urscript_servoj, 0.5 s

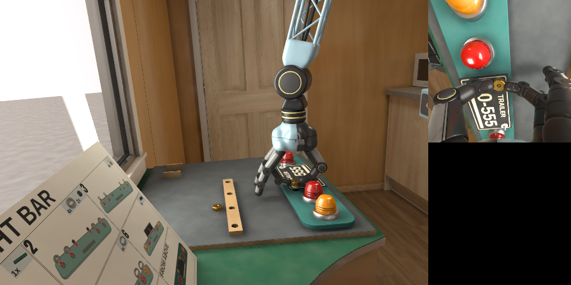R joints -17 34 -10 131 22 16 -17, 531 69 43, 1 0 -100, 100 8 1, 17, tips 0 -22 157, 30 97 175, 0 18 159, -30 100 174. Torso joints 592. Base. Camera 550 847 381, 24 -94 -26, -97 -22 -9
servoj([-0.3025, 0.6009, -0.1795, 2.2897, 0.3919, 0.2710, -0.3045])
rq_move(227)
set_thumb([0.000, -0.022, 0.157])
set_index([0.030, 0.097, 0.175])
set_middle([0.000, 0.018, 0.159])
set_ring([-0.030, 0.100, 0.174])
set_torso([0.592])
set_base([0.000, 0.000, 0.0000])

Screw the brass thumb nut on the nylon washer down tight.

servoj([-0.3748, 0.6075, -0.2602, 2.2898, 0.5335, 0.2902, -0.1080])
rq_move(254)
set_thumb([0.000, -0.007, 0.149])
set_index([0.030, 0.094, 0.177])
set_middle([0.000, -0.005, 0.146])
set_ring([-0.030, 0.096, 0.176])
set_base([0.000, 0.000, -0.0009])
